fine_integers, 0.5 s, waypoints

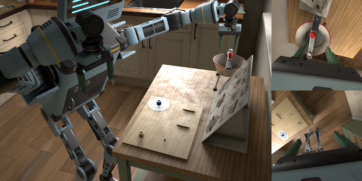R 397 -170 389, 0 0 -100, 0 -100 0, 110. L 487 675 247, 4 2 -100, -92 -39 -5, 62. Base. Camera 1018 -642 853, -57 61 -55, 75 67 -4
39691,-17037,38870,-31406,5,-14,11000,48750,67476,24687,-25869,17113,-398,6207,0,0,0

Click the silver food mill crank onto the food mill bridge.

39707,-17009,38870,-31411,4,-11,11000,43150,58809,25964,-25422,16803,-804,11000,-7,-6,0
